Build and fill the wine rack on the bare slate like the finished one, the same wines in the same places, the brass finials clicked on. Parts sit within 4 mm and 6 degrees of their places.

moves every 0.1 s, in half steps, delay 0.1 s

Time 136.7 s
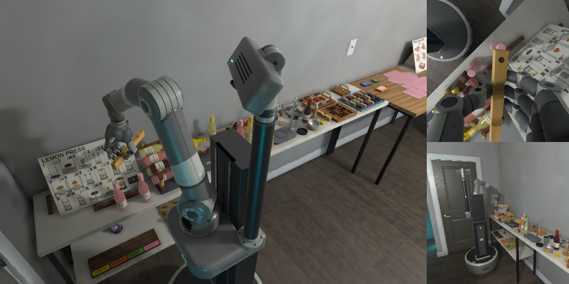C538 R399698485486599504405486528014t500480675i530518677m500518677r470517678e466588414

R592512553499522497500
R591512555499524497500
R591510555499524496500
R591512557501522496500
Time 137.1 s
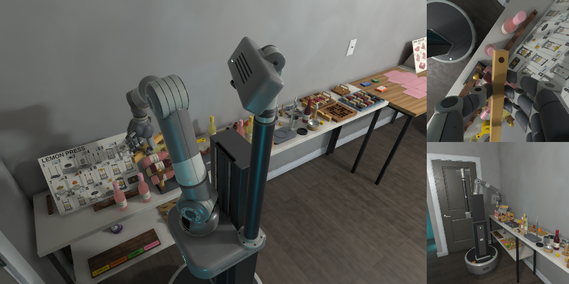C538 R420700497488599505411487545014t500480675i530518677m500518677r470517678e470587415

R590512559501522496500
R592512559499524497500
R590512559499524497500
R590512559501522496500
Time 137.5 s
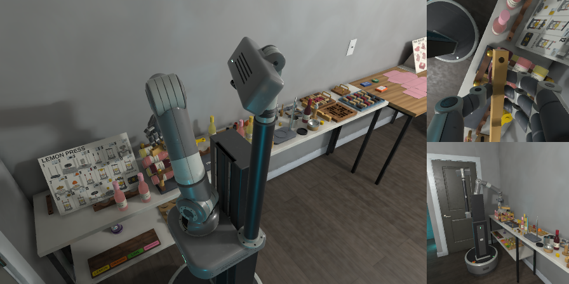C538 R440703510491599506421489560014t500480675i530518677m500518677r470517678e468588420

R590510559501522496500
R590510559499524497500
R590512559499524497500
R590514559501522498500
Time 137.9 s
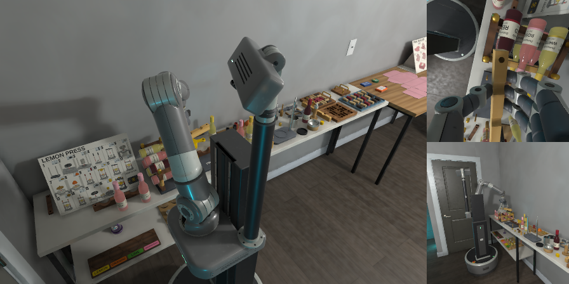C538 R460706523493600506432491573014t500480675i530518677m500518677r470517678e464591429

R589520556501522498500
R585530555501522498500
R569556546501518498500
R550580533501512498500
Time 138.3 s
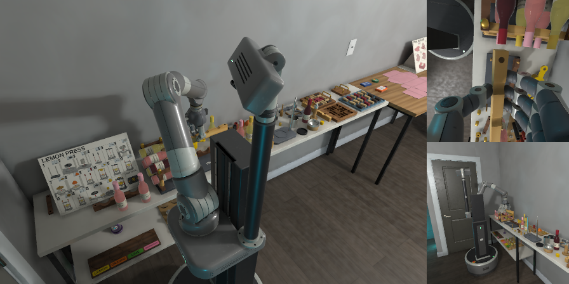C538 R480712535495600506445493583014t500480675i530518677m500518677r470517678e461597444

R528596518501508498500
R511602506
R502598501i500486495m500485494
R498588499
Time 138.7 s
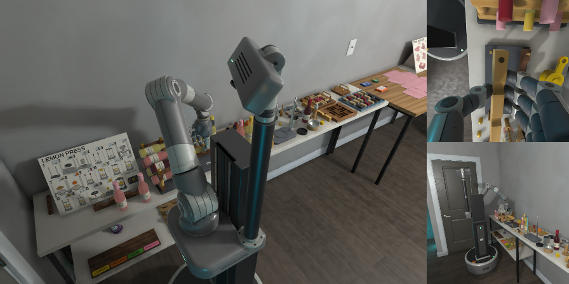C538 R485736539496600505450494586014t500480675i530518677m500518677r470517678e458609461

R497566497
R497542497
R499520497
hold
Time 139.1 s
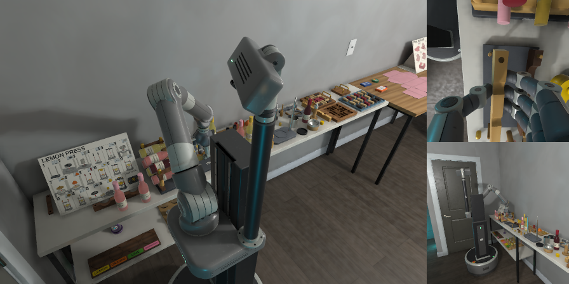C538 R485747538496600505449493586014t500480675i530518677m500518677r470517678e458613465

hold
hold
hold
R505502491506500502500
R507506484512500502500
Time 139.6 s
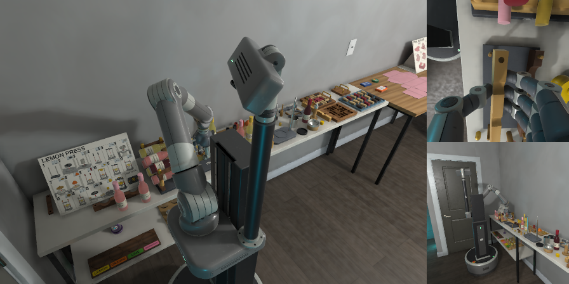C538 R485747538495600507449491586014t500480675i530518677m500518677r470517678e459612465

R511504480512500502500
R509502484508500502500e513486487
R505504491504500501500e506496496
R501508496502500501500e501502503
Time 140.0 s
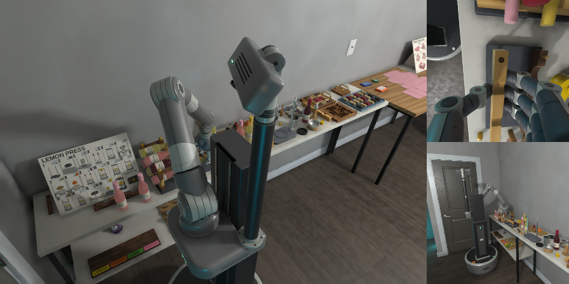C538 R487748535494599514450485585014t500480675i530518677m500517677r470517678e462609463

R498512499
R500514500
R502512501
R500512500
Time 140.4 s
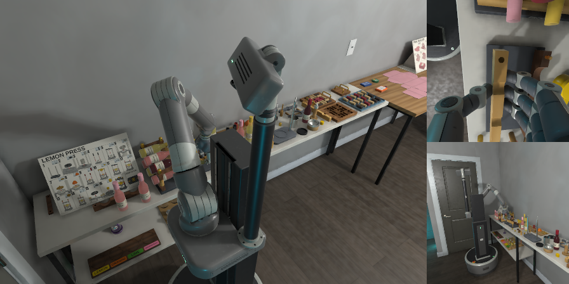C538 R487751535494599514450485585014t500480675i530518677m500517677r470517678e462610464

hold
hold
hold
R500514500
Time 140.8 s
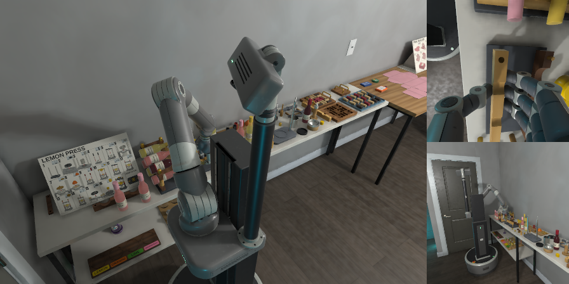C538 R487752535494599514450485585014t500480675i530518677m500517677r470517678e462611465

R500530500
R500536500
R500532500
R500526500
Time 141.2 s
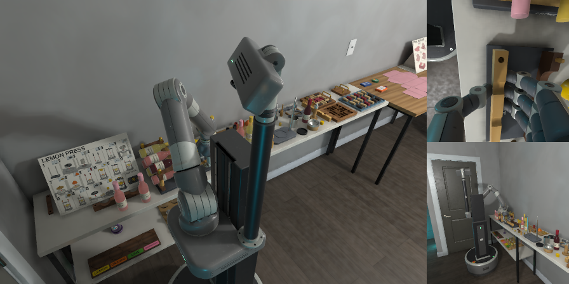C538 R487759535494599514450485585014t500480675i530518677m500517677r470517678e463615469

R500520500t500518493i500490496m500488496r500490497
Rt500506498i500496499m500496499r500497499
Rt500499500i500501500m500501500r500501500
Rt500498500i500502500m500502500r500502500
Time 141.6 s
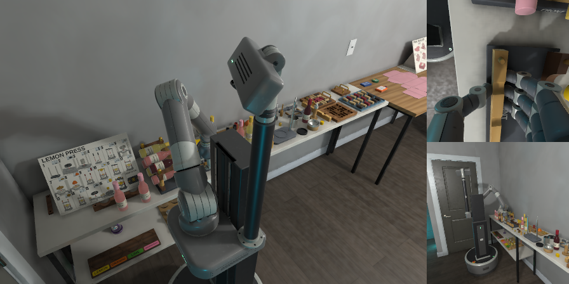C538 R487762535494599514450485585016t500479675i530518677m500518678r470518678e463616471

Rt500497500i500503500m500503500r500503500
Rt500497500i500504500m500504500r500504500
Ri500503500
Rt500498500m500503500r500503500
Rt500498500i500502501r500502500
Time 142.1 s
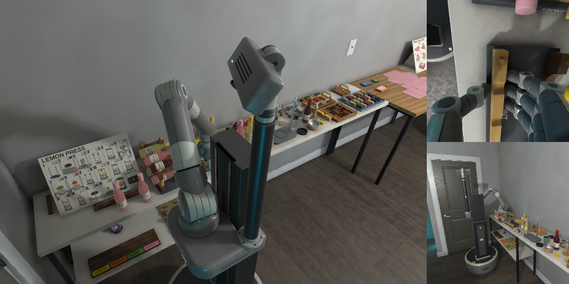C538 R487762535494599514450485585025t500475676i530523677m500523678r470523678e463616471

Rt500498500m500502500r500502500
R500496500
R500476500i500501500
R500456500
R498452499
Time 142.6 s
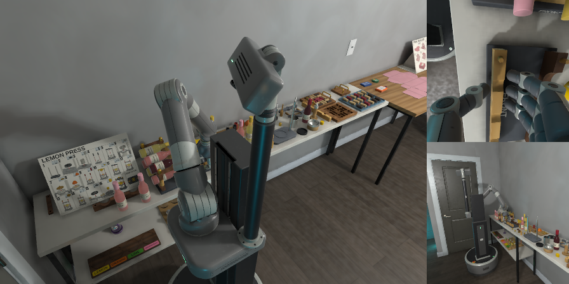C538 R487758535494599514450485585028t500473676i530524678m500525678r470525678e463615469

R498464499
R500482500
hold
hold
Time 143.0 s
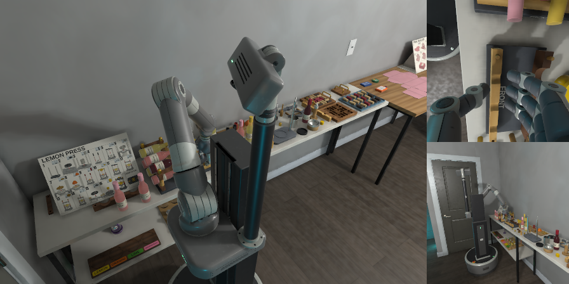C538 R487752535494599514450485585028t500473676i530525678m500525678r470525678e462611465

Rt500499500i500501500r500501500
Rt500490504i500514503m500510503r500514503
Rt500469507i500547504m500531506r500546504
Rt500449504i500574493m500551503r500574493
Rt500446497i500578478m500552497r500578478
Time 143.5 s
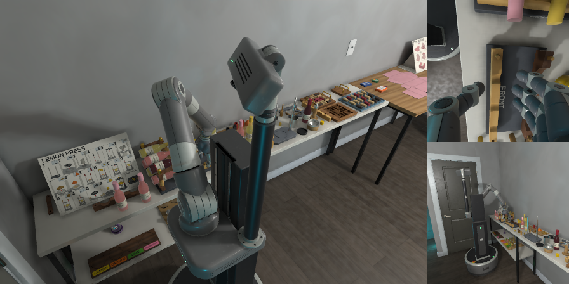C538 R487752535494599514450485585086t500446683i530570682m500555684r470570683e462611465

R500498500t500462494i500553475m500535494r500554475
Rt500478493i500523486
Ri500510492r500510492
Rt500496498
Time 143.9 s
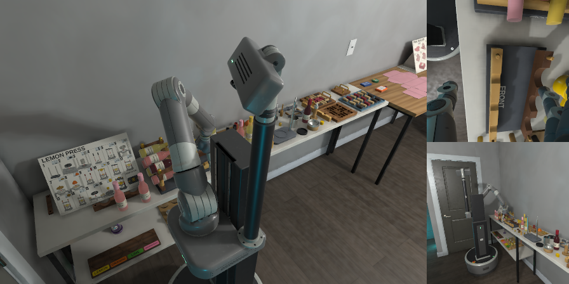C538 R487752535494599514450485585152t500410677i530621660m500589679r470622659e462611465

R500496500t500502499m500497499
R498474499t500511500m500489500
R497450497t500511500m500488500
R489434490500504500500t500510500m500489500
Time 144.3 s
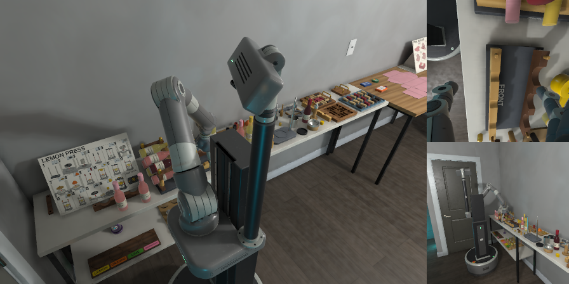C538 R487748535494599514450485585143t500415677i530624657m500582678r470624658e462610463

R478428484501506498500t500508499m500489499
R464434476499510496500t500507499m500489499
R452444467499514496500t500506500m500489500
R440458464499518496500t500507500m500487500
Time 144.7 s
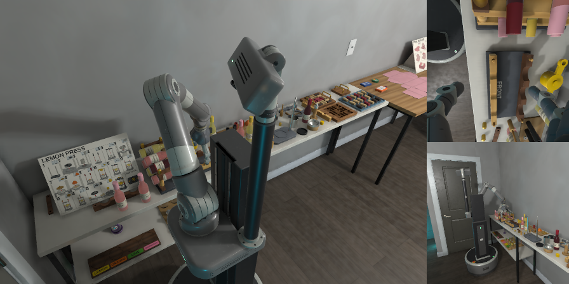C538 R481733531496599515455485588118t500425676i530624657m500567678r470624658e459602451

R436470458497520495500t500508500m500487501
R432476457498518493500t500509500m500488500
R432478457498518493500t500509500m500488500e457496438
R433480455497520495500t500509500m500488500e458500440
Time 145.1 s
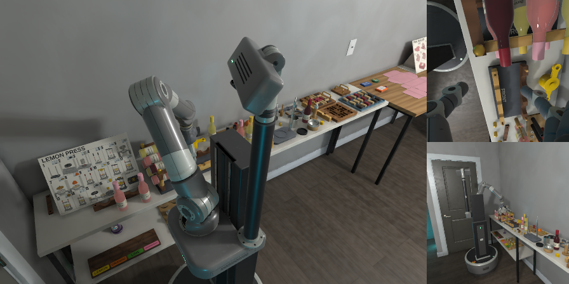C538 R467726521502599515467487594095t500434676i530624657m500552678r470624658e452597436

R432480457497520495500t500509500m500488500e462500441
R432482457498520493500t500510500m500488500
R432482457498520493500t500510500m500488500
R430484456497520495500t500510500m500495500
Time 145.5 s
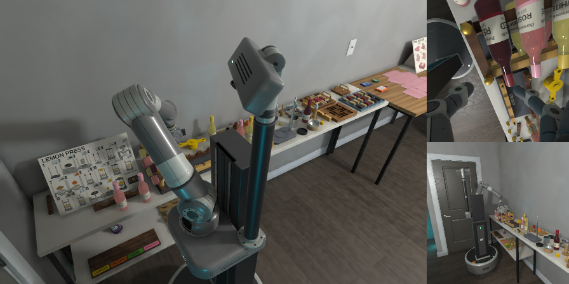C538 R450721510510599513484489598066t500446676i530624657m500535678r470624658e441598419

R433484455497520495500t500511500m500495500
R433486455497520495500t500512500
R430488456497520495500t500512500
R430492456496520494500t500512500
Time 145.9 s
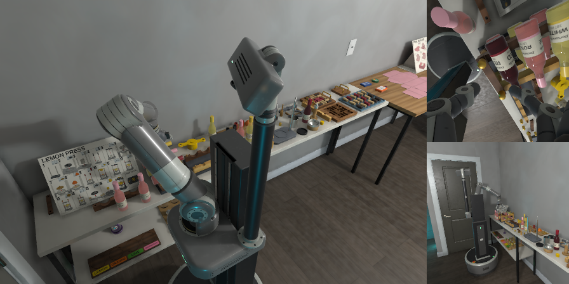C538 R437718502514598510498490599051t500457676i530624657m500531678r470624658e436600411

R430492456496520494500t500507498i500498502m500488497r500499500
R432494457497520497500t500503500i500501500m500500499r500501499
R433494455497520497500t500503500m500503501r500503497
R431496454495520496500m500506501r500503497
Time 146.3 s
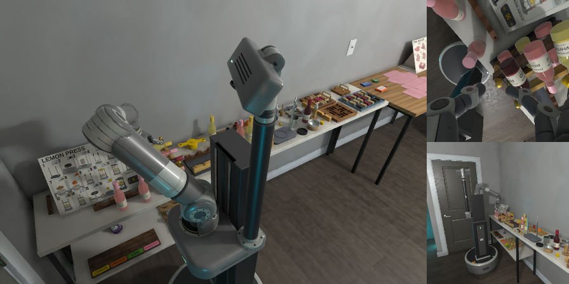C538 R421716492519598506513492599038t500465676i530625657m500526677r470621660e428605402

R430498456495520496500r500504496e464530474
R430498456495520496500r500505496
R431498454495520496500r500503497
R432500457495520496500r500503497
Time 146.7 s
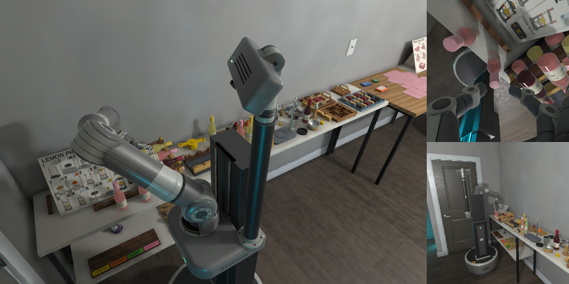C538 R406716482523597499528494596040t500467676i530624658m500531678r470623658e421611396

R432500457495520496500
R434498457495520496500
R440498459496520499500
R453500470496514499500
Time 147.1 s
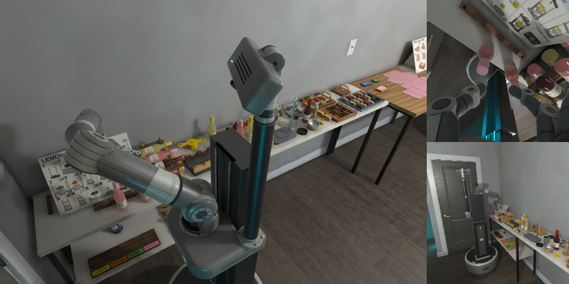C538 R389715471526596492545495589040t500467676i530624658m500531678r470625657e414618392

R467502479496510499500
R484502491
R497502497
R502508501
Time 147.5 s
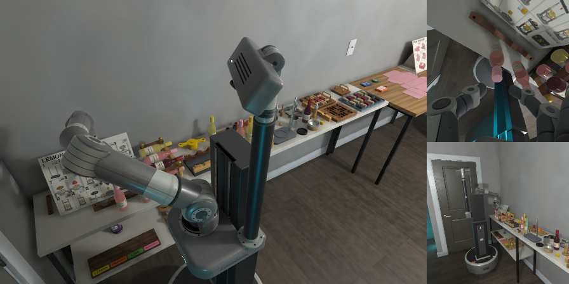C538 R385716468526596490549496587040t500467676i530624658m500531678r470625657e412620392

R500516500
R500512500
R500504500
hold
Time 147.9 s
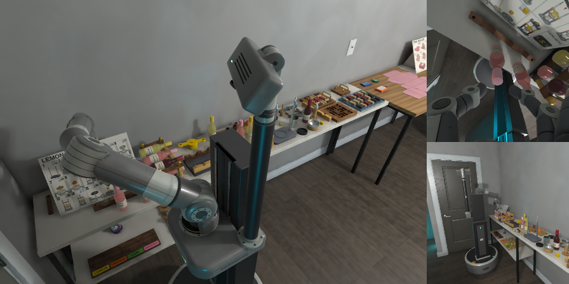C538 R385718468526596489549497587040t500467676i530624658m500531678r470625657e412621393

hold
R502514501
R502530501
R502538501
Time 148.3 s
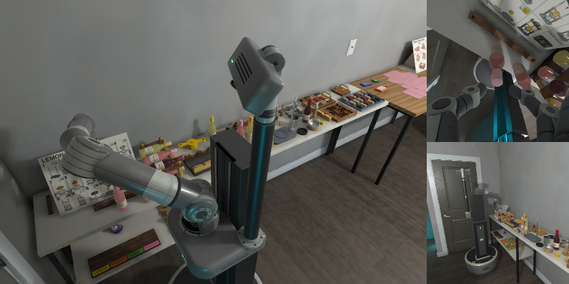C538 R385720468526596489548497587040t500467676i530624658m500531678r470625657e411622393

R500536500
R500528500e486520498
R502520501
R500510500
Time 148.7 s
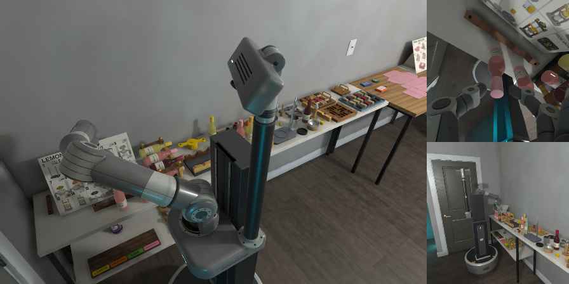C538 R385727468526596489548497587040t500467676i530624658m500531678r470625657e408626393

hold
hold
Rt500509500m500492500
Rt500512500m500489500
Rt500512500m500489500
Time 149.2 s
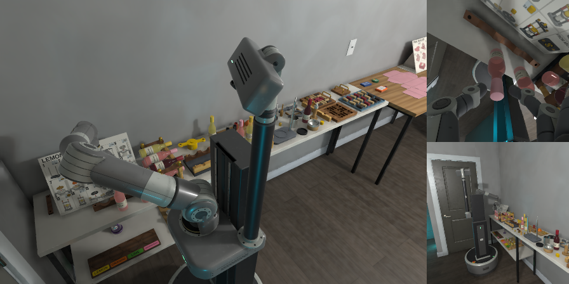C538 R385728468526596489548497587037t500469676i530624658m500529678r470625657e408627393

Rt500505499i500500499m500494499r500499501
Rt500512495i500498502m500482493r500494505
Rt500519491i500494505m500470485r500493506
R500486500t500520491i500492506m500470485r500492506
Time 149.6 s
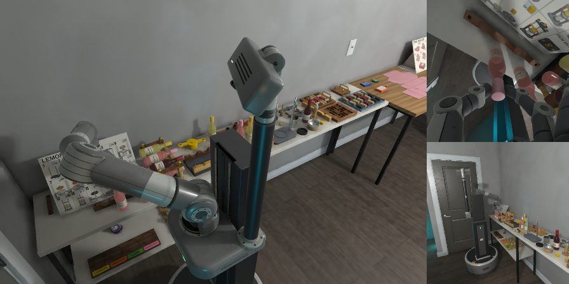C538 R385728468526596489548497587018t500478675i530621661m500520677r470621660e408627393

R500462500t500520491i500491507m500468484r500492506
R500436500t500522489i500492506m500466482r500492506
R502418501t500525489i500492505m500463481r500492505
R500412500i500496503r500492505
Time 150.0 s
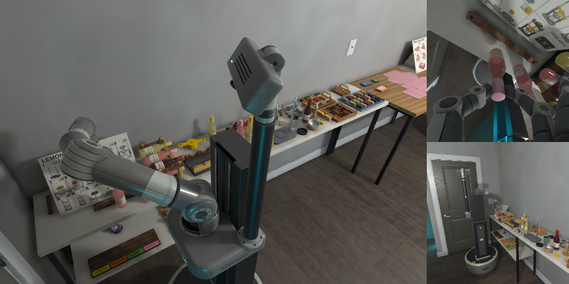C538 R385718468526596490549496587017t500479675i530611668m500519677r470612667e412620392

R500412500t500525489i500497502m500462480r500492505
R500414500i500497502r500492505
R502412501i500499500r500492504
R506412506500502500500
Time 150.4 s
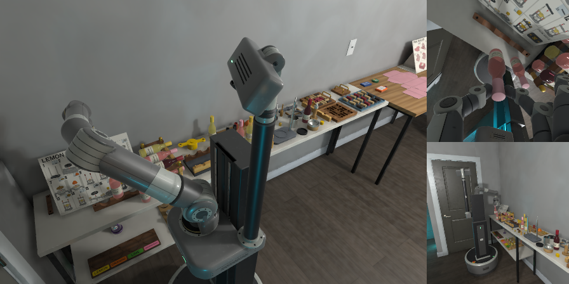C538 R385699468525596490548496587017t500479675i530606672m500519677r470602673e420612393

R516414516499504502500t500524489i500498501m500463481r500495502e527472513
R531422529501506504500i500495503r500496502
R546432545504508506500
R561446558506510508500
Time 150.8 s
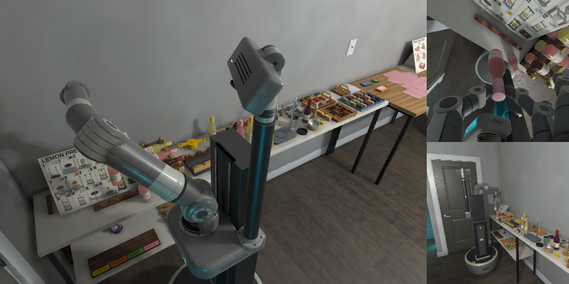C538 R390681473522597490552497586017t500479675i530603673m500519677r470595676e427605396

R571462567505510510500
R572470570505512510500
R573472572508512509500
R574476570510512509500
